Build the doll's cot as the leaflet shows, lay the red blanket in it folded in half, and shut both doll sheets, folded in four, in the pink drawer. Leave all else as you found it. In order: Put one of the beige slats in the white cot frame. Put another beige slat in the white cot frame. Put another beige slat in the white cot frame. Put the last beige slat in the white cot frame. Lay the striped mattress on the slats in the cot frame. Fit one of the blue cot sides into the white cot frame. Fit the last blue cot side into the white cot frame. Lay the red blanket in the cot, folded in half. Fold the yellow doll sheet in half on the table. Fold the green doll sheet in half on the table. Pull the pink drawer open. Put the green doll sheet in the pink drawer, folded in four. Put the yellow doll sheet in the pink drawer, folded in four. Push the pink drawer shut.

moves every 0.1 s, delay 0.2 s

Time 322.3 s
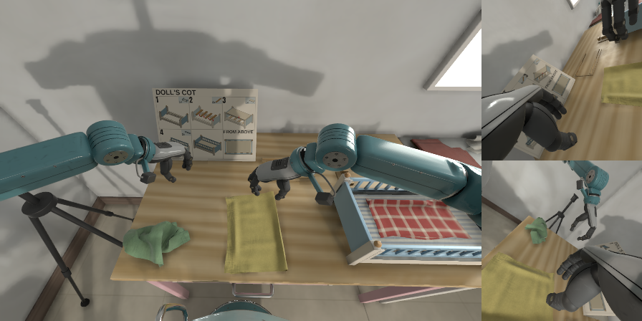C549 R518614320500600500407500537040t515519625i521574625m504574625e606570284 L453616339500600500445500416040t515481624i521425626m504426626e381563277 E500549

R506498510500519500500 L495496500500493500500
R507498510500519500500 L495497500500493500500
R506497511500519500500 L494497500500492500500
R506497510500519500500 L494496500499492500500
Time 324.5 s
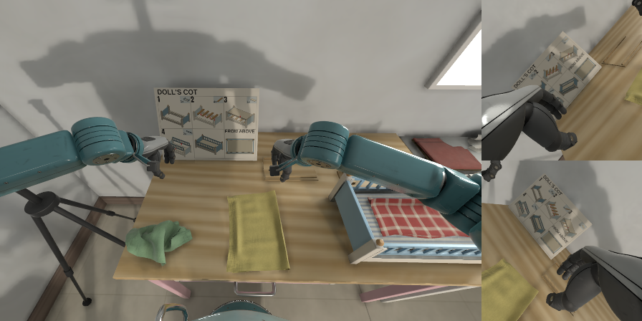C549 R527611336500600500483500599040t515519625i521574625m504574625e599574286 L445610339500600500482500402040t515481624i521425626m504426626e377561274 E500549

B482556500
B481557500
B482555500
B483550500
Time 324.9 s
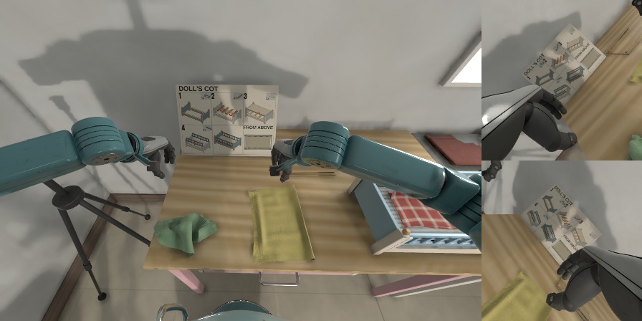C549 R527610336500600500483500599040t515519625i521574625m504574625e596574285 L445610339500600500482500402040t515481624i521425626m504426626e375561274 E500549

B486542500
B489532501
B493520501
B497508500
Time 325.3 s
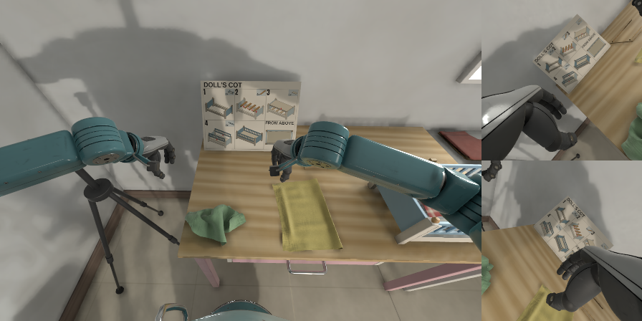C549 R528610336500600500483500599040t515519625i521574625m504574625e601574287 L445610339500600500482500402040t515481624i521425626m504426626e379561275 E500549

hold
hold
hold
hold
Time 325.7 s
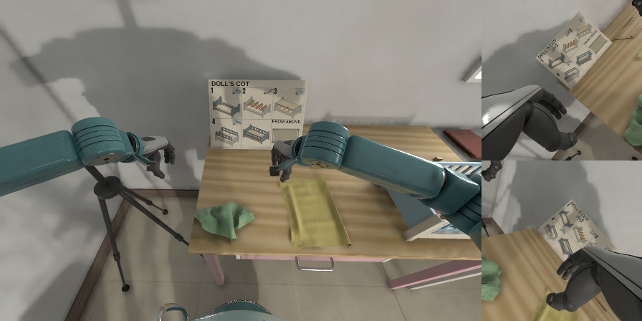C549 R527610336500600500483500599040t515519625i521574625m504574625e600574286 L445610339500600500482500402040t515481624i521425626m504426626e379561275 E500549

hold
hold
R494512496500504500500t500498500i500502500m500502500
R487524492500508500500t500492500i500508500m500508500
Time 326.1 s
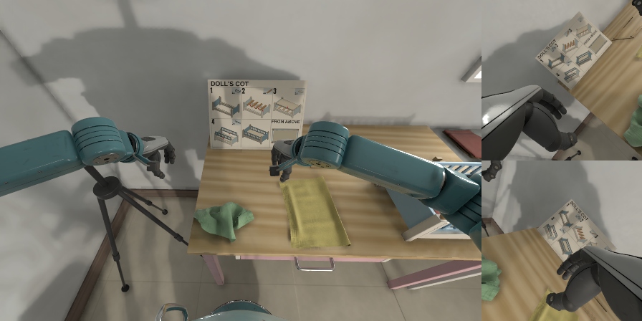C549 R527610336500600500483500599040t515519625i521574625m504574625e600574286 L445610339500600500482500402040t515481624i521425626m504426626e379561275 E500549

R484530490500510500500
R484530491500510500500
R484530491500510500500
R484530491500510500500
